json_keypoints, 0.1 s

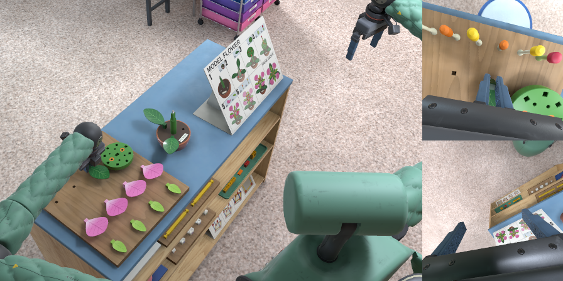R 494 -650 429, 0 0 -100, 0 100 0, 110. L 853 205 47, 21 6 -98, 30 -95 0, 12. Camera -77 450 1293, 48 -42 -77, -60 -80 5
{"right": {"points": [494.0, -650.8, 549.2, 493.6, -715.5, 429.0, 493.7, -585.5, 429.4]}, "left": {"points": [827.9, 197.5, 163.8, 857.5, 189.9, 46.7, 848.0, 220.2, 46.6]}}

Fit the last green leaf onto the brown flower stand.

{"right": {"points": [493.7, -650.8, 549.3, 493.3, -715.5, 429.1, 493.4, -585.5, 429.4]}, "left": {"points": [827.7, 197.5, 179.3, 856.0, 195.3, 62.3, 850.0, 214.4, 62.2]}}
